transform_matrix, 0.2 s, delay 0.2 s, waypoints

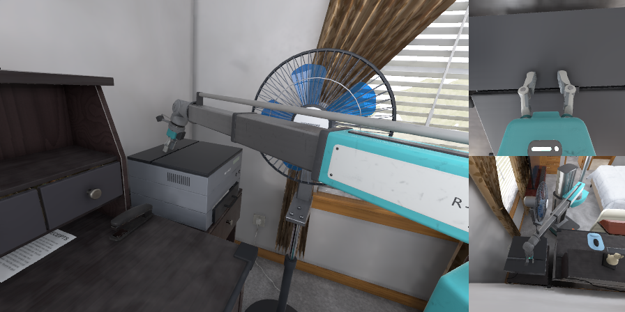R 336 -993 147, 28 -28 -92, -70 -71 0, 35. Camera 467 -45 437, -41 -86 -31, -91 41 7
matrix: 0.654 -0.704 0.275 0.336 -0.647 -0.710 -0.277 -0.993 0.391 0.003 -0.920 0.147; gripper: 0.035

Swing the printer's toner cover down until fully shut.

matrix: 0.656 -0.704 0.271 0.335 -0.649 -0.710 -0.275 -0.993 0.386 0.004 -0.923 0.145; gripper: 0.044
